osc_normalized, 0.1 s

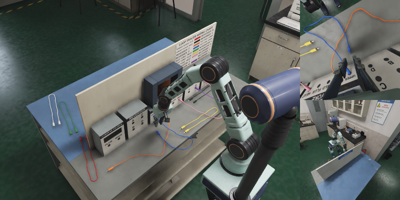R 525 24 915, 21 -4 -98, 21 98 1, 24. Base. Camera -171 751 2096, 52 -49 -70, -68 -73 0

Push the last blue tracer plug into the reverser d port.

[-0.013, 0.012, -0.043, 0.002, 0.010, -0.015, 0.65, 0.000, 0.000, 0.000]
